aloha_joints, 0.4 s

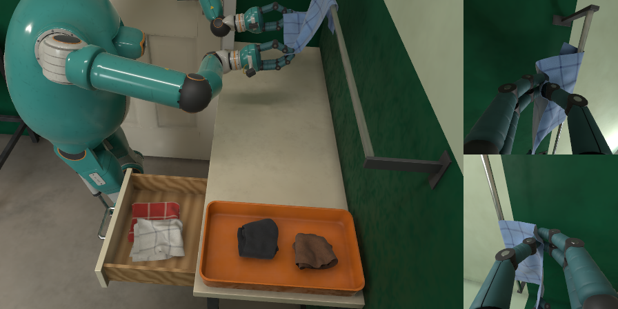R joints 86 40 -89 102 -22 -94 -72, 629 -92 1112, 96 -14 24, 23 -3 -97, 0, tips 0 -5 146, 12 3 147, -12 3 146. L joints 95 51 -105 101 -28 -73 -50, 665 120 1124, 96 -15 25, -25 5 97, 0, tips 0 6 146, 12 -2 147, -12 -1 147. Torso joints 482. Base. Camera 333 -1113 1760, 9 68 -72, 99 -9 4
[1.666, 0.893, -1.825, 1.767, -0.496, -1.278, -0.866, 0.00, 0.000, 0.006, 0.146, 0.012, -0.002, 0.147, -0.012, -0.001, 0.147, 1.503, 0.690, -1.562, 1.785, -0.387, -1.648, -1.260, 0.00, 0.000, -0.005, 0.146, 0.012, 0.003, 0.147, -0.012, 0.003, 0.146, 0.482, 0.000, 0.000, 0.000]

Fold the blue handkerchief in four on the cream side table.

[1.692, 0.900, -1.816, 1.824, -0.413, -1.275, -0.924, 0.00, 0.000, -0.017, 0.132, 0.012, 0.016, 0.138, -0.012, 0.017, 0.136, 1.505, 0.731, -1.536, 1.854, -0.324, -1.656, -1.288, 0.00, 0.000, 0.019, 0.132, 0.012, -0.015, 0.138, -0.012, -0.014, 0.138, 0.482, 0.000, 0.000, 0.000]
